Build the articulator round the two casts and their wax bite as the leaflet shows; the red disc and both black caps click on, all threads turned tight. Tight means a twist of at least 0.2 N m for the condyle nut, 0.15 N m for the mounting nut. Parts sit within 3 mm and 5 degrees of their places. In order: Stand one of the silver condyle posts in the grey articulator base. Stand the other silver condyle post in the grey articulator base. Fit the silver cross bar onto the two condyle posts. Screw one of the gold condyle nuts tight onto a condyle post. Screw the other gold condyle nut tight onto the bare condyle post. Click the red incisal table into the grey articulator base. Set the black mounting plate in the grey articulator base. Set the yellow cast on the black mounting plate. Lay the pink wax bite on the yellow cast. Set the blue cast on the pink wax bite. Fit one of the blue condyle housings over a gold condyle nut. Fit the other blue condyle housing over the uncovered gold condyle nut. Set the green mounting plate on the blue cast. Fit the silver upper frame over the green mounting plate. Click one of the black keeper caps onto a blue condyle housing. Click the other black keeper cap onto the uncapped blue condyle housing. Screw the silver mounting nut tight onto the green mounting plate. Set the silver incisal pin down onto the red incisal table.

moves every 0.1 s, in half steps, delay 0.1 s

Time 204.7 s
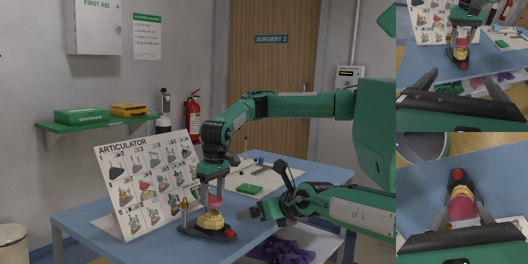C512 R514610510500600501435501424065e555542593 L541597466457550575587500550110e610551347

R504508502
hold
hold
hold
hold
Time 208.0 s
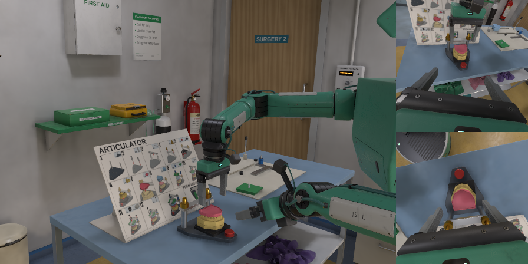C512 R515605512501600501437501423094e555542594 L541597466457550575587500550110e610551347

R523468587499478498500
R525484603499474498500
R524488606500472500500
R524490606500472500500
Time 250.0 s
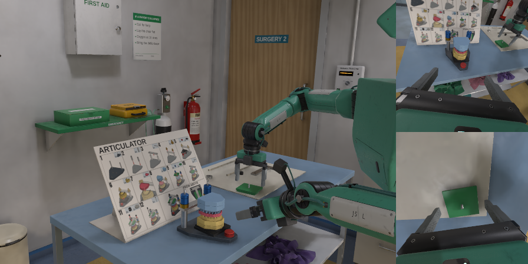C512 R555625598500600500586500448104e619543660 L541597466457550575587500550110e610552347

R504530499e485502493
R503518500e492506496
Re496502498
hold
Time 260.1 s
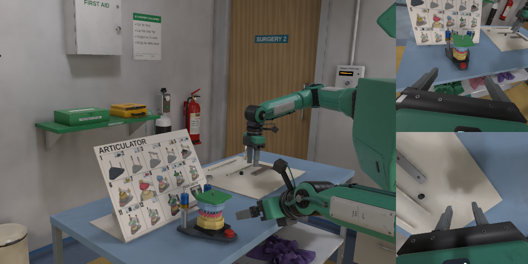C512 R561610618501600500538499407046e639538665 L541596467457550575587500550110e610551347

R543520597500474500500
R544518596500474500500
R543518595500472500500
R541518596503472500500
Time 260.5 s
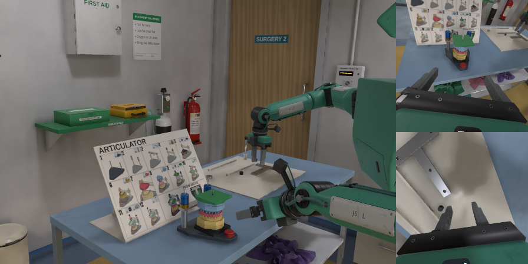C512 R570615640500600499556499417046e657537666 L541596467457550575587500550110e610551347

R543520595503472500500
R541518591500472500500
R537518582500476500500e531502495 Le500502500
R529522561501482502500
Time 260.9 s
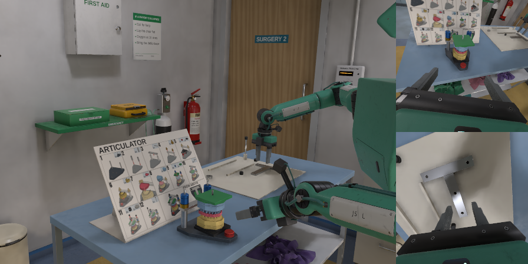C512 R579619661500600500572500431046e667535664 L541596467457550575587500550110e610552347

R518526536500488500500
R510518517
hold
R502496499503500500500
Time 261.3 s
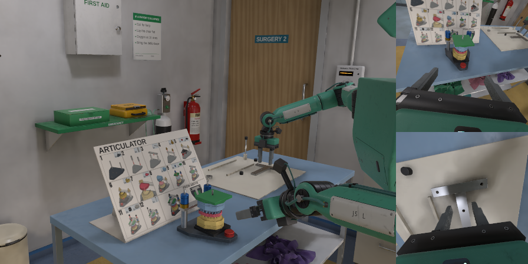C512 R583624670500600499579499438046e670536664 L541597467457550575587500550110e610552347

hold
hold
hold
hold
R499498496
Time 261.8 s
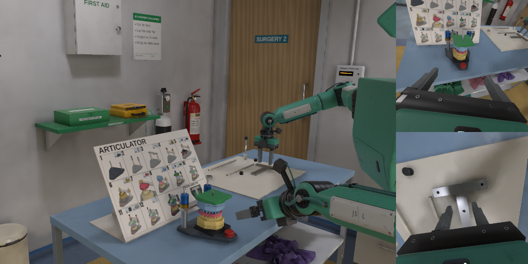C512 R583624670500600500579500438046e670536664 L541596467457550575587500550110e610552347

hold
hold
hold
R501516494
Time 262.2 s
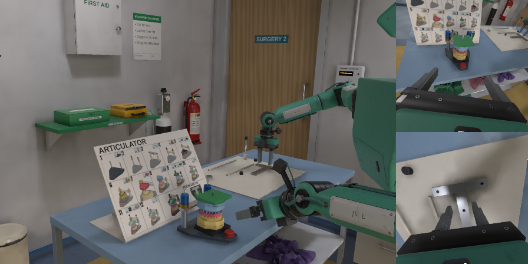C512 R583624670500600500579500438046e670536664 L541596467457550575587500550110e610552347

R499532491
R500534493
R500528497
R502514499
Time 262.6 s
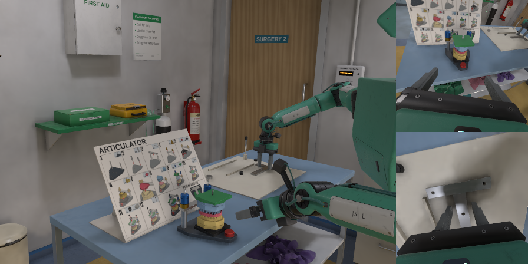C512 R583631669500600500579500438046e667536665 L541597467457550575587500550110e610552347

hold
hold
R503498498500500500460
R502498499500500500460
R502498499500500500460
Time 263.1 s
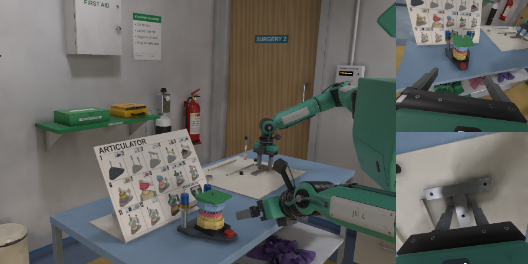C512 R583632669500600500579500438040e666536665 L541596467457550575587500550110e610552347

hold
hold
hold
R500468493500498500500
R494440482500496500500
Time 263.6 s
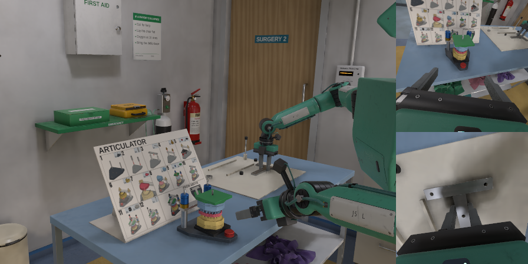C512 R583631669501600500579500439027e666536665 L541597467457550575587500550110e610552347

R480438455500488500500
R466450426500480500500
R456460408500474500500
R455470402500472500500
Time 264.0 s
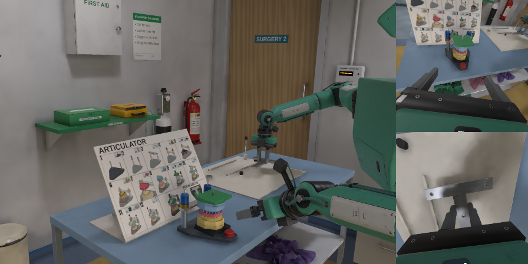C512 R577619657500600500585500448027e666536665 L541596467457550575587500550110e610552347

R456474401500472500500
R456472401498472501500
R458472400498472501500
R456472401500474500500
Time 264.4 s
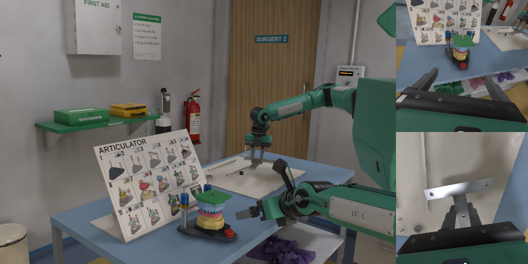C512 R568614638500600500594500465027e654537666 L541596467457550575587500550110e610552347

R456474401500474500500e410502495
R456474401500472500500e407494490
R455472402500472500500
R456472401500472500500
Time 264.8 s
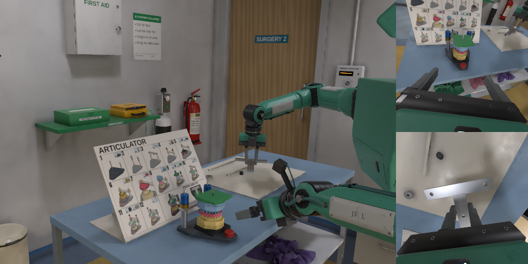C512 R557608614500600501599500488027e636538665 L541597467457550575587500550110e610552347

R456472401500472500500
R457472403500474500500
R457474403498474501500
R456474401498472501500e404490455
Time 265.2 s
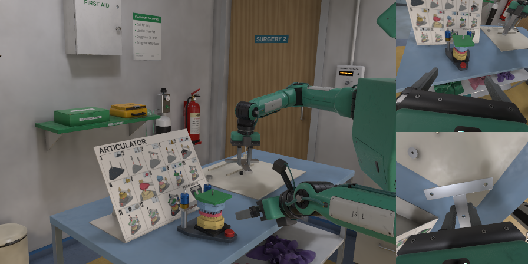C512 R547603592500600501600500509027e614537659 L541597467457550575587500550110e610552347

R456472401500472500500
R455472402500472500500
R457474403500472500500
R457474403498472501500
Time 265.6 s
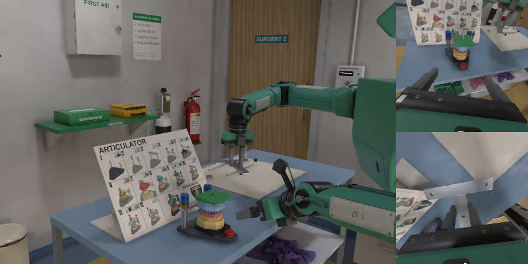C512 R536598570501600501595499530027e593535647 L541597466457550575587500550110e610552347

R457476403498472501500e419490425
R457480403500474500500e425488419
R456486401501472502500e427490412
R456490401500472503500
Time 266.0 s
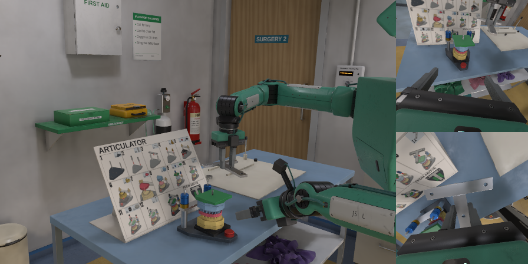C512 R526594548501600501587499550027e575533630 L541597466457550575587500550110e610551347

R455490402498472501500
R457494405500472500500
R458496407500474500500
R462498412498476501500
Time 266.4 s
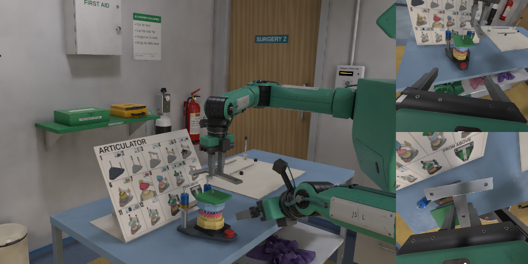C512 R516592527501600501574498567027e562533610 L541597466457550575587500550110e610552347

R471508435498480501500
R482516461498488501500
R494512485
R500502500500498503500
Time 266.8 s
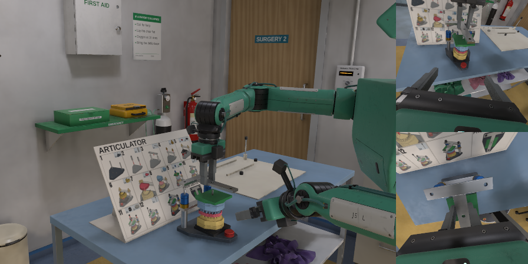C512 R510594514501600501565499576027e556535595 L541597466457550575587500550110e610552347

hold
R502496503500500500500
hold
hold
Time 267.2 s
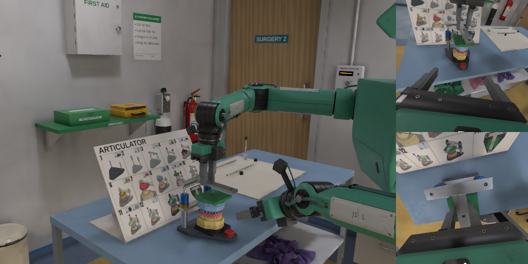C512 R510595514500600501565499576027e555535594 L541597466457550575587500550110e610552347

hold
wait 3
R503498505
hold
hold
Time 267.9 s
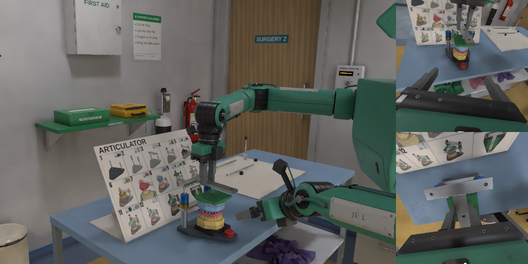C512 R510595514500600501565499576027e555535594 L541597466457550575587500550110e610552347

hold
R504508502
R505520504498500501500
R505524504
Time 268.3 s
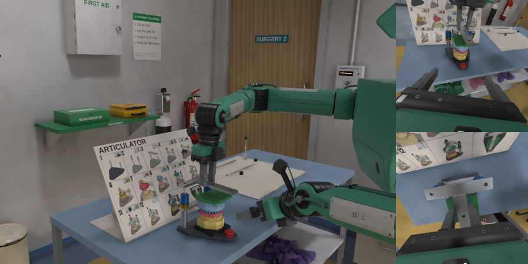C512 R510596514500600501565499576027e556535595 L541597466457550575587500550110e610552347

R504522502
R504520502
R501516502
R501508502
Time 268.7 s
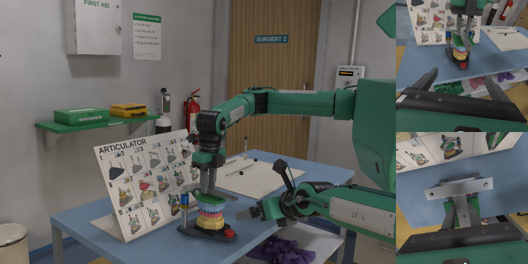C512 R510602514500600500565500576027e556538595 L541597466457550575587500550110e610552347

hold
hold
hold
R504498502500500500513
hold
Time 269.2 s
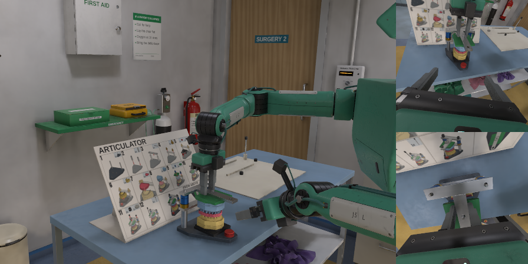C512 R510603514500600500565500576027e556539595 L541597466457550575587500550110e610552347

hold
R501496502
hold
hold
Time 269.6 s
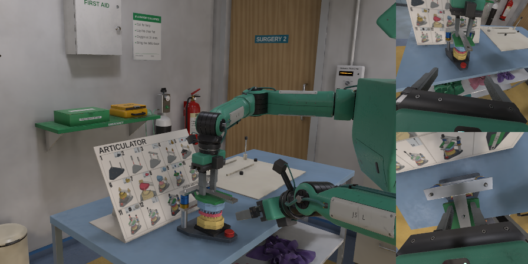C512 R510602514500600500565500576040e556539595 L541597466457550575587500550110e610552347

hold
R506472508
R508446519500500500495
R517452552
R528472583
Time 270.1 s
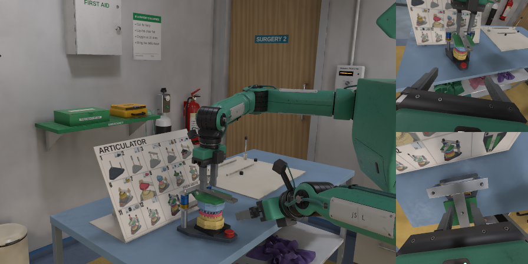C512 R510599515500600500565500576039e556536597 L540597466457550575587500550110e610552347

R532488600
R535496603e543492585
R535506603
R533510602
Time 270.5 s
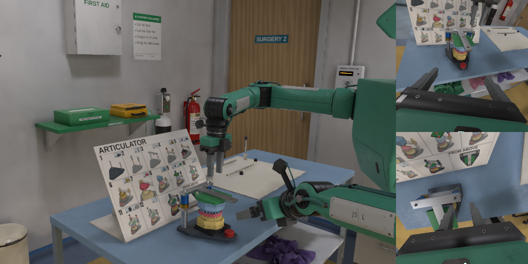C512 R517594536500600500565500576035e565534616 L541597467457550575587500550110e610552347

R533516602
R533522602
R532524600
R532524600e564504565
